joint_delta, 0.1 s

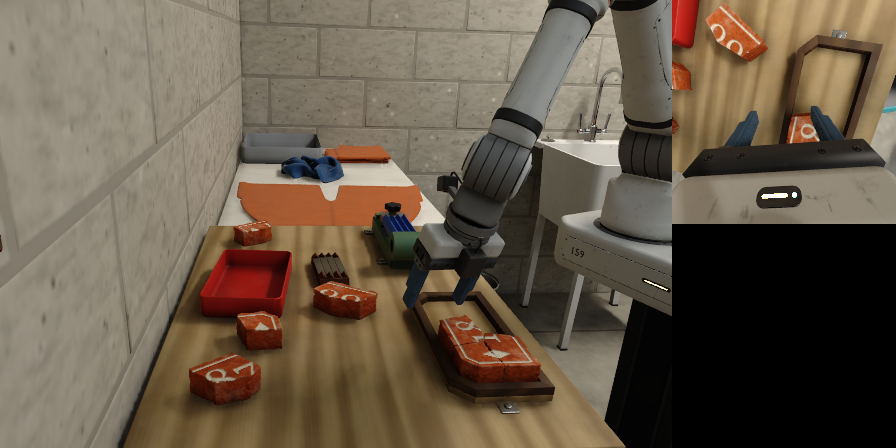R joints -11 34 113 -34 37 136, 553 20 83, 6 -33 -94, -99 9 -10, 76. Torso joints 557. Base. Camera 1018 586 436, -44 -84 -32, -89 45 3

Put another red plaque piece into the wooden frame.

R597476541494325360501
